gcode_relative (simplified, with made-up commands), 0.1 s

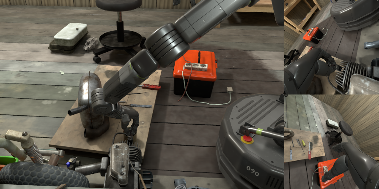R 604 6 603, 0 0 -100, 100 0 0, 96, tips 15 -12 123, 21 106 124, 4 106 125, -13 107 122, -28 104 102. L 407 498 248, -1 0 -100, -4 100 0, 2, tips 15 -38 124, 23 -54 125, 6 -56 125, -10 -43 56, -22 -42 51. Camera -199 960 965, 62 -53 -58, -65 -76 0

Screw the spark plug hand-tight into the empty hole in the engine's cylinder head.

T2 G91 G1 X0.0 Y0.0 Z0.0 A0.2 B-0.2 C0.9 S0.0
T2 M100 (thumb) 1.4 3.2 1.3
T2 M100 (middle) 0.1 -2.2 1.2
